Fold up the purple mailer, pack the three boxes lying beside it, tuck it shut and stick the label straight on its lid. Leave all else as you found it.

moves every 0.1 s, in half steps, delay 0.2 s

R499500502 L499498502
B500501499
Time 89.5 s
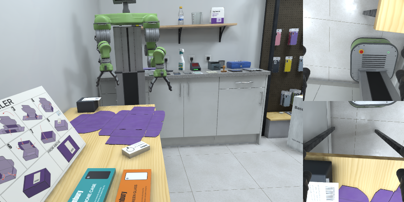C515 R419563614500600500599500512126t518426647i518574647m482574647r482426647e402528684 L514576611500600500401500488126t518574647i518426647m482426647r482574647e503531685

B500504496
R501498503 L501500503 B501509492
B502514487
B502518483
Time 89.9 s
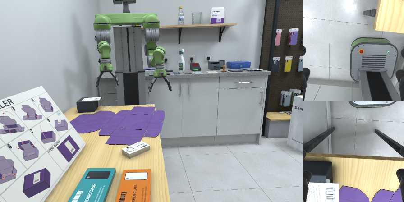C515 R419563615500600500599500511126t518426647i518574647m482574647r482426647e404528685 L514575610500600500401500489126t518574647i518426647m482426647r482574647e504531684

B502522480
B503526476
B503530472
B504534468
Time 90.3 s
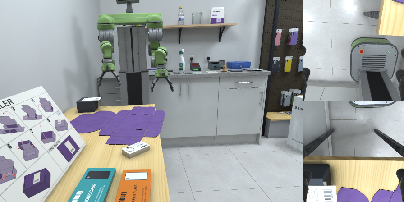C515 R423563617500600500600500505126t518426647i518574647m482574647r482426647e412528688 L518576607500600500400500495126t518574647i518426647m482426647r482574647e512531681

B504538464
B505542461
B506545458
B507548455
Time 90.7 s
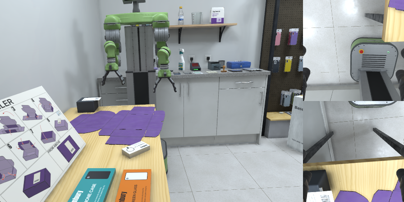C515 R429563620500600500600500496126t518426647i518574647m482574647r482426647e422528691 L522575601500600500400500504126t518574647i518426647m482426647r482574647e521531677

B507551451
B507554449
B508557446
B508559444
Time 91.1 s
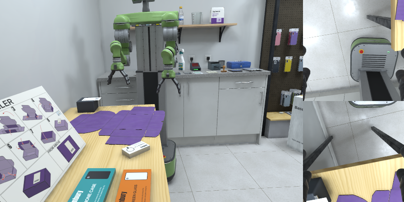C515 R439563623500600500598500482126t518426647i518574647m482574647r482426647e441528694 L528576591500600500402500518126t518574647i518426647m482426647r482574647e538531667

B508561442
B509563441
B509565439
B510567438
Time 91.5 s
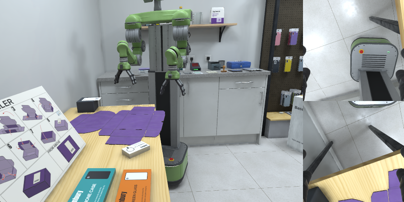C515 R453562625500600500593500463126t518426647i518574647m482574647r482426647e471528694 L534575577500600500407500537126t518574647i518426647m482426647r482574647e560531647

B510568436
R501500498 B510568435
B510569435
B510569435
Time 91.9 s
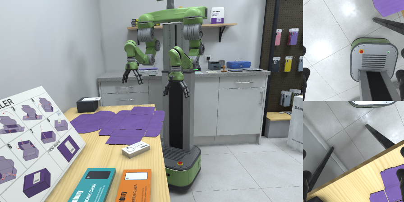C515 R467562624500600500584500446126t518426647i518574647m482574647r482426647e498528688 L538576561500600500416500554126t518574647i518426647m482426647r482574647e576531625

B510569435
B510569435
B510569435
B510568436
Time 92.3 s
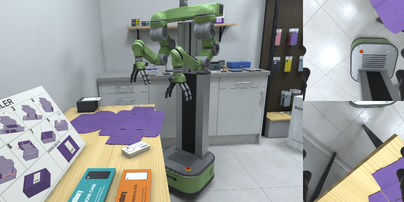C515 R480562620500600500572500431126t518426647i518574647m482574647r482426647e524528677 L538575545500600500428500569126t518574647i518426647m482426647r482574647e588531600

B510567437
B510565438
B509563440
B509562442
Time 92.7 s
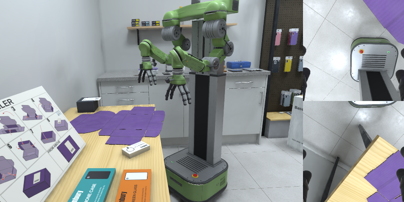C515 R493562614500600500557500418126t518426647i518574647m482574647r482426647e546528661 L535576529500600500443500582126t518574647i518426647m482426647r482574647e594531574

B508560444
B508557446
B507554449
B507552451
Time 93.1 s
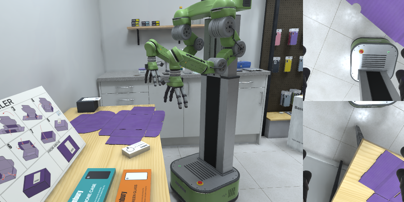C515 R502562607500600500543500410126t518426647i518574647m482574647r482426647e563528644 L529576515500600500457500590126t518574647i518426647m482426647r482574647e596531550

B506549454
B506546457
B505543460
B505539464
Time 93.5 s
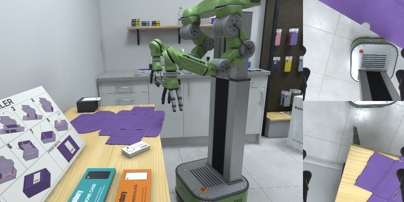C515 R510562599500600500530500404126t518426647i518574647m482574647r482426647e575528628 L523576505500600500470500596126t518574647i518426647m482426647r482574647e594531530

B504534467
B503531471
B503527475
B503523479
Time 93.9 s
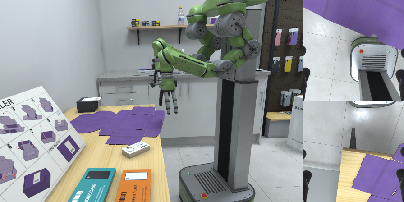C515 R514563593500600500520500402126t518426647i518574647m482574647r482426647e582528616 L518576499500600500480500598126t518574647i518426647m482426647r482574647e591531516

B502518482
B501514486
B501510491
B500505495
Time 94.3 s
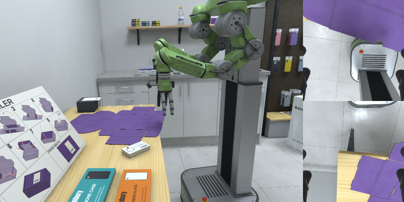C515 R516563590500600500514500401126t518426647i518574647m482574647r482426647e586528609 L515576495500600500486500599126t518574647i518426647m482426647r482574647e588531509

hold
hold
hold
hold
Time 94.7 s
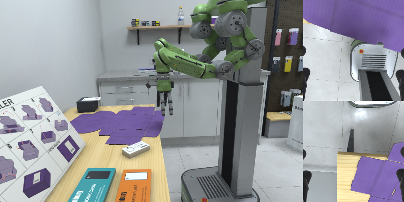C515 R516563590500600500513500401126t518426647i518574647m482574647r482426647e586528607 L514576495500600500487500599126t518574647i518426647m482426647r482574647e588531507

hold
hold
R473502552521486512500t500505500i500495500m500495500r500505500 L499518430467500499500t500495500i500505500m500505500r500495500
R445504608542472523500t500510500i500490500m500490500r500510500 L494532361435502497500t500489500i500511500m500511500r500489500
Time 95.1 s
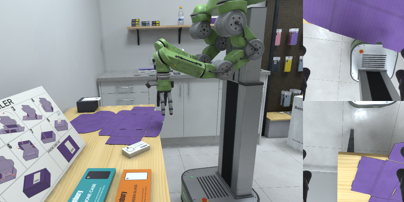C515 R516563590500600500513500401126t518426647i518574647m482574647r482426647e586528608 L514576495500600500487500599126t518574647i518426647m482426647r482574647e588531508

R432494627553468526500t500511500i500489500m500489500r500511500 L490522342423506497500t500488500i500512500m500512500r500488500
R428482625557466523500t500510500i500489500m500489500r500511500 L486502349420510497500t500490500i500511500m500511500r500489500
R431468618560466521500t500507500i500489500m500489500r500511500 L480480361421516495500t500494500i500511500m500511500r500489500
R434456610563466521500t500506500i500489500m500489500r500511500 L473460378424520495500t500495500i500511500m500511500r500489500
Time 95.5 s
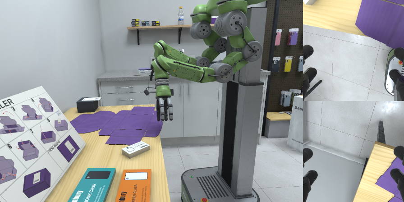C515 R502561616481593532532536413107t518438647i518561647m482561647r482439647e584533607 L512580463501587451491549587106t518561647i518439647m482439647r482561647e586536507

R435440601567468518500t500505500i500489500m500489500r500511500 L465446397427522494500t500495500i500511500m500511500r500489500
R436430592568468517500t500506500i500489500m500489500r500511500 L456436415427526494500t500494500i500511500m500511500r500489500
R439418577570468513500t500507500i500489500m500489500r500511500 L444430436431530492500t500493500i500511500m500511500r500489500
R442410562572470512500t500508500i500489500m500489500r500511500 L433428456435534490500t500492500i500511500m500511500r500489500
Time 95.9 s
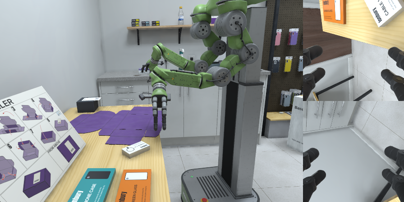C515 R487549638459567562543574449086t518446647i518548647m482548647r482452647e583538607 L504569439494550414505586550086t518554647i518452647m482452647r482548647e584540507

R446402545574470508500t500509500i500489500m500489500r500511500 L426426474438536488500t500491500i500512500m500512500r500488500
R449398529575470507500t500509500i500488500m500488500r500512500 L419430492441538487500t500491500i500512500m500512500r500488500
R453394509579472505500t500509500i500488500m500488500r500512500 L411438510445542485500t500491500i500512500m500512500r500488500
R455394492580472503500t500510500i500489500m500489500r500511500 L407446524449544483500t500490500i500513500m500513500r500487500
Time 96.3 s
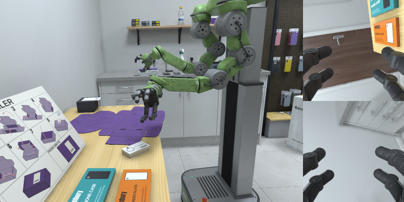C515 R474528649441527576544590503062t518457647i518535647m482535647r482465647e582541607 L488552432473510404521598504061t518543647i518466647m482466647r482534647e580543506

R458398472581474501500t500512499i500494499m500494499r500506499 L405454538452544482500t500488500i500513500m500513500r500487500
R461402454582474500500t500512499i500496499m500496499r500504499 L404466546454544479500t500488500i500513500m500513500r500487500
R462412434583476498500t500504499i500493498m500493498r500508498 L405478556458544477500t500487500i500508500m500508500r500492500
R466422417586476497500t500513496i500477492m500477492r500523492 L406488565461544476500t500487500i500506500m500506500r500494500
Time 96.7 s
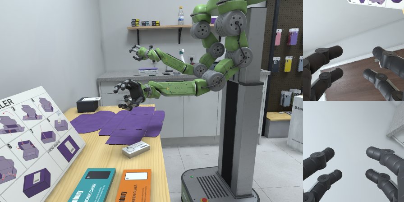C515 R466508646429489569540575553041t518469647i518525647m482525647r482475647e582543607 L469543438448486416528590468037t518532647i518479647m482479647r482521647e578545505

R470438401587476496500t500503501i500500501m500500501r500499501 L410502570465544474500t500487500i500504500m500504500r500496500
R474454388588478494500t500509499i500492498m500492498r500508498 L415512573467544471500t500496498i500509497m500509497r500491497
R477472376591478493500t500497502i500512504m500512504r500488504 L422522573468544469500t500486493i500524489m500524489r500477489
R480490369591478493500t500498501 L428528572471542468500t500497499i500503499m500503499r500497499
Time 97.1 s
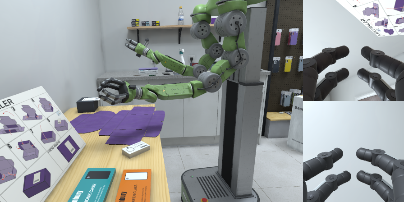C515 R457491623417455534528519594021t518478646i518516645m482516645r482484645e581546607 L446542455419478445528569433011t518515647i518488647m482488647r482512647e572546504

R482512365592480492500 L436538570473540465500t500489497i500511495m500512495r500488495
R485532365593480490500 L443544568476538464500t500488496i500511494m500516492r500484492
R491556369593480490500 L453548563477536463500t500502502i500492503m500494502r500506502
R495574374594482488500e485522497 L461550558478534461500i500491503m500493502
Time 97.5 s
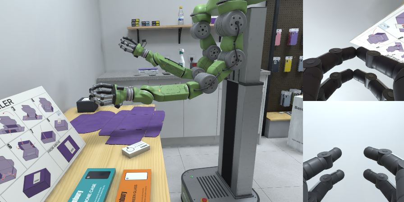C515 R453492597413451495517461591030t518476647i518523647m482523647r482477647e579550606 L432549469405489470521549416000t518509644i518497643m482494644r482506644e568546503

R501592383597482488500e496502499 L470552552480534462500m500493502r500507502
R507610396597480488500 L477550545481532463500
R512626417598480486500 L484548538481530461500i500498501
R513636437598482483500 L492546530482526459500m500500501r500500501
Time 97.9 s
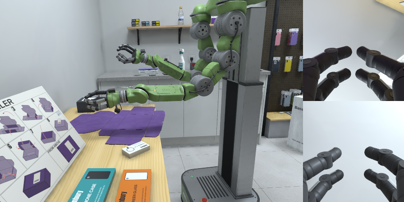C515 R451510570412477458502411545031t518476647i518523647m482523647r482477647e577554606 L424562481401513494510531405006t518512646i518489646m482488646r482512646e562549502

R517644463598482483500 L499544523483524460500r500499500
R523642484599482482500 L504540515483522460500m500501500r500499500
R528638509598484479500 L509530508484520463500
R531628533598488479500 L517526504485518461500
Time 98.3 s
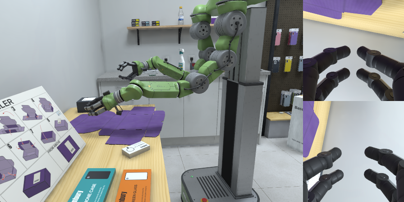C515 R455545558420529447489407465031t518476647i518523647m482523647r482477647e576554605 L423574488411544509497515401008t518512646i518488647m482488647r482512647e554544499

R536614558598488479500 L521518497485516461500
R539596574598490476500 L524510489484514463500
R543572591597494474500 L527502485484514463500
R542548595590496476500 L527494485485512466500
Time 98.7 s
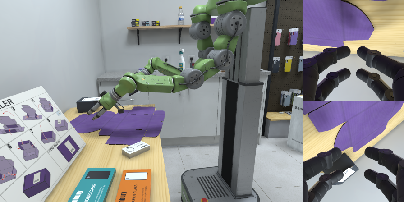C515 R462572570432570478483456412031t518476647i518523647m482523647r482477647e575553605 L427579487428568512488505401008t518512646i518488647m482488647r482512647e548538497

R528522562558498486500 L518492491490508479500
R512506522 L509496497
R503500502504502498500
hold
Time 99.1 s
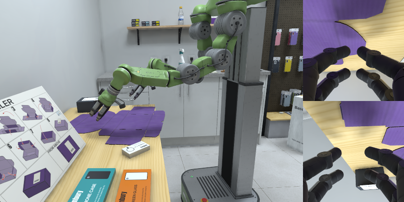C515 R468579584440580510483500402031t518476647i518524647m482523647r482477647e575552604 L431579485441580511482500402008t518512646i518488647m482488647r482512647e544533496

R500498500
hold
hold
L502498504
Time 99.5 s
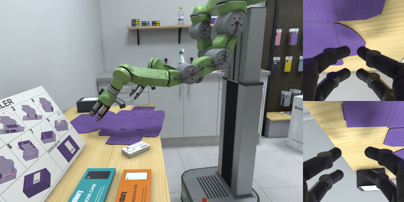C515 R468579584441580511482500402031t518476647i518524647m482523647r482477647e574552604 L431579485441580511482500402008t518512646i518488647m482488647r482512647e544533496

hold
hold
hold
R484514494502498508500 L481530485502496516500
R466532489502496516500 L464560471504492527500
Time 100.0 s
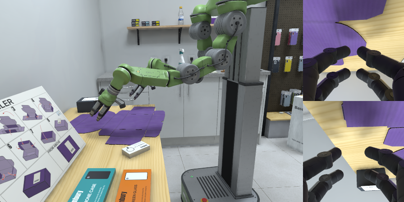C515 R468579584441580511482500402031t518476647i518524647m482523647r482477647e574552604 L431579485441580511482500402008t518512646i518488647m482488647r482512647e544533496

R460540488502494518500 L472568477503494521500
R461538486502494518500 L486554488
R476542493501496513500 L498542499
R488544499 L503528502
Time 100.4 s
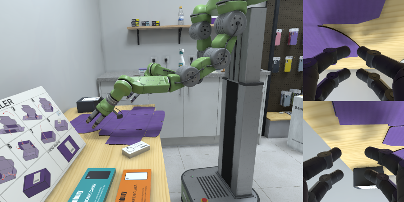C515 R461585582433574510485500401031t518476647i518524647m482523647r482477647e574554603 L425590481431571511485501401008t518512646i518488647m482488647r482512647e543536494

R499540502 L506514502
R504532501500500500500 L510514499
R514518497498496492500 L528514494501496498500
R524516497498494482500i500501500 L550514490499494497500
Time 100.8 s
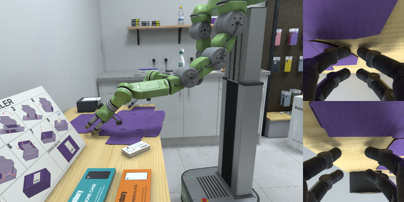C515 R458593582430571510486500401031t518476647i518524647m482523647r482477647e574555603 L425594481429570510486500401007t518512646i518489646m482488647r482512647e542537494

R531516497499490476500 L568514488499492497500
R536516497499488476500i500502501 L579514486499488497500
R534514499499486476500i500503501 L584514486499486497500
R532516499499486476500t502499500 L583514488499488497500i500498501
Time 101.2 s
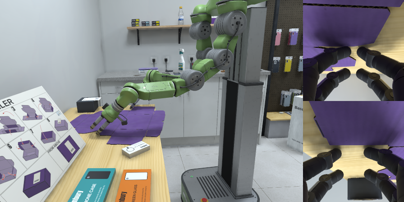C515 R462594581438578505491500400030t517476647i518522646m482523647r482477647e573554603 L435594479429570506491500400007t518512646i518489646m482488647r482512647e555544497

R527516499501488474500i500504501 L579514490499488497500t501501501
R526516498501488474500i500504502 L573514491499488497500
R523516498502488475500 L563514492501490496500i500498502
R519516501501492477500 L551514496501492496500
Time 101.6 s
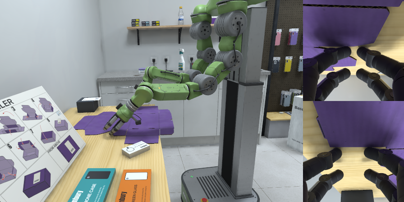C515 R468594580451587500500500400030t518477646i518523646m482523647r482477647e570552603 L451594476428570499501500400007t518512647i518489646m482488647r482512647e570549500

R513516502501496484500t501499501i500504502 L532514499i500498501
hold
Ri500504502 Lt501501500
Rt501498501
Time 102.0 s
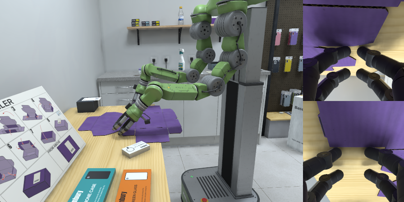C515 R470595580461592498505500400031t519477646i518523646m482523647r482477647e566551602 L458594475428570496505500400007t518512647i518488647m482488647r482512647e576550502

R509512501t501495501i500507502m500503500r500497500 L507512500t501503500i500496501m500498500r500502500
R506492502t501489501i500514501m500509500r500491500 L507492500t501510500i500489501m500492500r500508500
R503472499498498499500t501481501i500522501m500514500r500486500 L508470506501500498500t501517500i500481500m500487500r500513500
R490458493486498500500t500480500i500525499m500517500r500483500 L517450533501500503500t500515500i500481500m500488500r500512500
R485462490471498497500t499490499i500511499 L535446562498500506500t499506500i500493499
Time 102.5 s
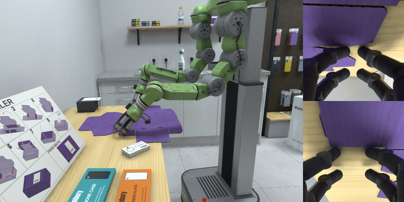C515 R470594580463593498505500400045t520469647i518531648m482529647r482472647e566550602 L459593475429571496505500400019t519518647i518483647m482484647r482516647e576550502

R483468489463496497500t499498499i500501499 L550456577500500507500t499500500i500501500
R482472488463496497500 L559466578500500507500t499498500
R477476487465496496500i500497500 L565478575500500507500i500503500
R478480486463496494500 L570490571500500507500t500499500
